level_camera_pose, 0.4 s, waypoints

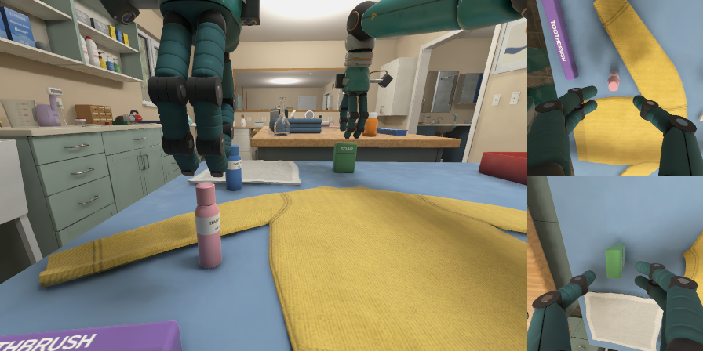R 224 24 572, 2 98 18, -3 18 -98, 56, tips 0 -37 146, 12 36 147, -12 36 147. L -46 26 194, -1 100 0, 5 0 100, 50, tips 0 34 145, 12 -33 146, -12 -33 147. Base. Head -8 15. Camera 146, 0 26 97, 100 0 0
R556506393502598518497518402056t500500500i500500500m500500500 L489507299499600500505500600050t500500500i500500500m500500500 B500500500 E500500

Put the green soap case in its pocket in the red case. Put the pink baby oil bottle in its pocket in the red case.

R556507394502598519496519402055t500502500i500498500m500498500 L488507298499600500504500600049t500498500i500502500m500503500
